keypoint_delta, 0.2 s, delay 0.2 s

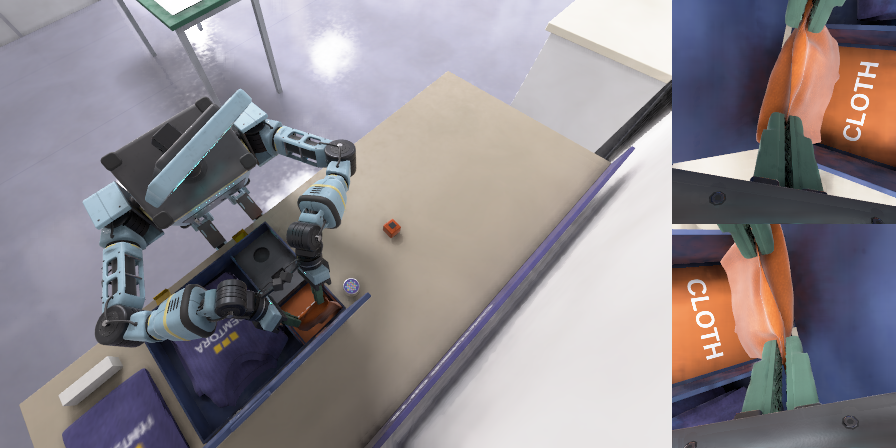R -171 881 142, 59 80 -12, 57 -52 -64, 6. L -105 881 205, 10 81 -58, -57 52 64, 2. Base. Camera 1850, -6 89 45, 100 6 0

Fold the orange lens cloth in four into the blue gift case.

R506531493510492489504494495 L507532493509491489503494496 B500500500
